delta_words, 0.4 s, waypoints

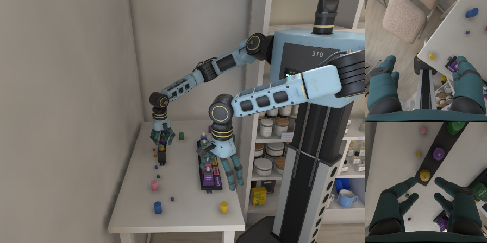R -120 629 1004, 0 100 0, 87 0 50, 32, tips 19 -25 132, 19 24 131, -19 25 132, -19 -24 131. L 99 499 606, 0 100 0, -59 0 81, 112, tips 19 66 131, 19 -66 131, -19 -66 131, -19 66 131. Base. Camera 741, -2 46 89, 100 4 0

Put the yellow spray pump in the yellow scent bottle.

R left 2 down 24 near 3 close 11t500506500i500495500m500494500r500506500 L right 0 tipaway 0 B500500500
